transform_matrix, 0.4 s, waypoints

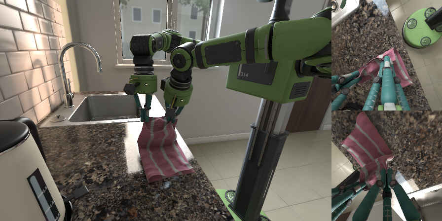R 570 -61 1029, 2 10 -99, 97 -24 0, 4. L 479 -38 1022, -8 -37 -92, -97 23 -1, 6. Camera 750 408 1251, -45 -82 -36, -88 47 4
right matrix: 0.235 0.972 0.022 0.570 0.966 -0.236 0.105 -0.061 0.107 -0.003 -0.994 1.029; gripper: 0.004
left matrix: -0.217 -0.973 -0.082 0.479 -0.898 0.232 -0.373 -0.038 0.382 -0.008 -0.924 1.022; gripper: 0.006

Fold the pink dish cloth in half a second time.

right matrix: 0.231 0.972 0.044 0.580 0.954 -0.236 0.188 -0.006 0.193 -0.002 -0.981 1.023; gripper: 0.000
left matrix: -0.197 -0.972 -0.131 0.487 -0.809 0.236 -0.539 0.014 0.555 0.000 -0.832 1.016; gripper: 0.004
